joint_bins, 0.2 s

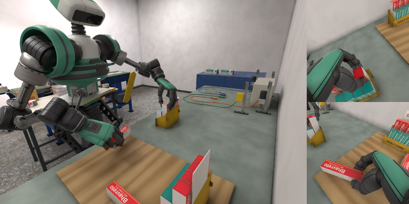R joints -31 16 32 135 62 -74 2, 310 -276 64, 1 50 -86, 100 -1 0, 24, tips 15 28 124, 23 66 125, 6 66 125, -10 42 56, -22 41 51. L joints 55 34 -65 114 39 -68 56, 457 -24 119, -4 -25 -97, -94 34 -5, 25, tips 15 -26 124, 23 -66 126, 6 -66 125, -10 -43 56, -22 -42 51. Torso joints 333. Base. Camera 590 -684 376, -27 90 -33, 96 27 -5

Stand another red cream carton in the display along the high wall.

158 148 121 125 120 113 162 23 128 128 128 128 128 128 128 128 128 128 128 128 128 128 128 128 128 128 128 129 128 128 71 128 130 128 128 127 128 128 127 128 128 128 128 128 128 128 128 128 128 128
